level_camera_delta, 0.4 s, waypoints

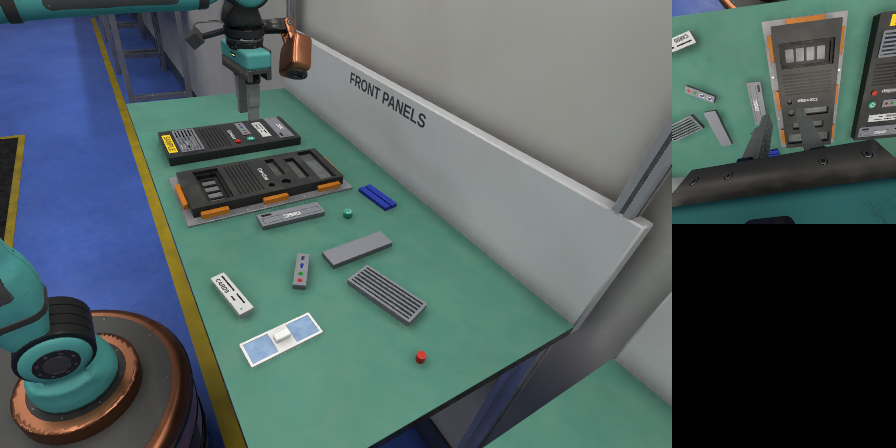R -149 302 748, -1 100 1, -59 -1 81, 34. Camera 525, 5 61 79, 100 -8 0

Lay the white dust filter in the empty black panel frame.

R540565364499501499500
